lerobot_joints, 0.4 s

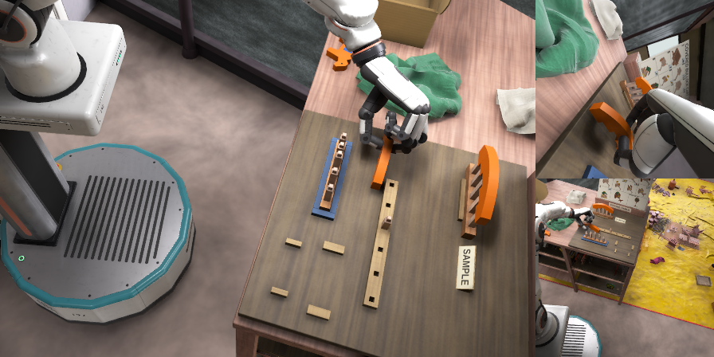R joints -3 43 81 -84 50 44, 805 -140 59, -9 -58 -81, 96 -26 8, 2, tips 24 48 154, 26 81 156, 9 61 100, -14 57 89, -30 56 80. Torso joints 532. Base. Camera 554 -720 838, 1 54 -84, 100 6 5
{"j1.pos": -2.5, "j2.pos": 43.3, "j3.pos": 81.0, "j4.pos": -84.3, "j5.pos": 49.9, "j6.pos": 43.8, "grip.pos": 2, "thumb_x.pos": 24.4, "thumb_y.pos": 47.5, "thumb_z.pos": 153.9, "index_x.pos": 25.7, "index_y.pos": 81.5, "index_z.pos": 156.0, "middle_x.pos": 9.4, "middle_y.pos": 60.8, "middle_z.pos": 99.7, "ring_x.pos": -14.0, "ring_y.pos": 57.1, "ring_z.pos": 89.1, "little_x.pos": -29.9, "little_y.pos": 56.3, "little_z.pos": 80.0, "t1.pos": 532.0, "forward.pos": 0.0, "left.pos": 0.0, "turn_left.pos": 0.0}

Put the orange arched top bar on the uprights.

{"j1.pos": -0.7, "j2.pos": 33.9, "j3.pos": 88.4, "j4.pos": -81.8, "j5.pos": 48.3, "j6.pos": 40.1, "grip.pos": 0, "thumb_x.pos": 25.3, "thumb_y.pos": 56.2, "thumb_z.pos": 151.1, "index_x.pos": 26.5, "index_y.pos": 74.3, "index_z.pos": 152.7, "middle_x.pos": 9.5, "middle_y.pos": 60.9, "middle_z.pos": 92.4, "ring_x.pos": -13.8, "ring_y.pos": 58.2, "ring_z.pos": 82.4, "little_x.pos": -29.8, "little_y.pos": 57.7, "little_z.pos": 74.6, "t1.pos": 532.1, "forward.pos": 0.0, "left.pos": 0.2, "turn_left.pos": 0.0}
